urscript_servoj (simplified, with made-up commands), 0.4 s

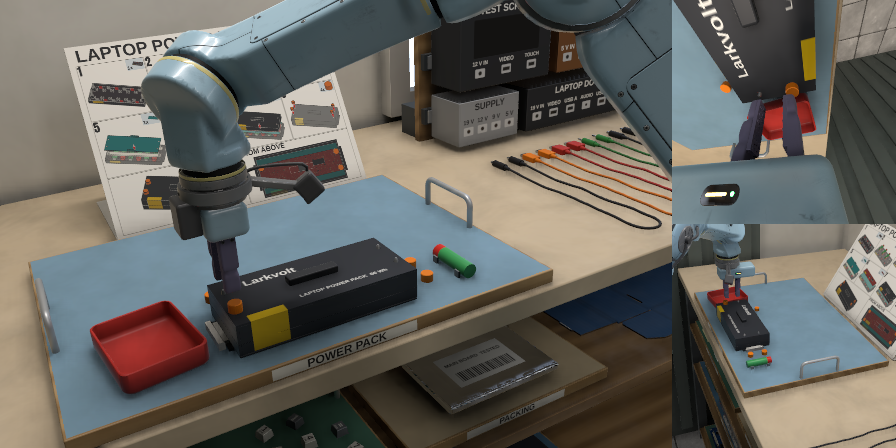R joints -33 32 18 82 -32 80 -60, 457 389 91, -1 0 -100, -100 2 1, 22. Torso joints 399. Base. Camera -128 553 416, 82 -40 -42, -47 -88 -6
servoj([-0.5804, 0.5664, 0.3056, 1.4279, -0.5672, 1.3989, -1.0447])
rq_move(177)
set_torso([0.399])
set_base([0.000, 0.000, 0.0000])

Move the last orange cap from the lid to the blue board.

servoj([-0.5927, 0.5463, 0.3125, 1.5072, -0.5438, 1.3264, -0.9873])
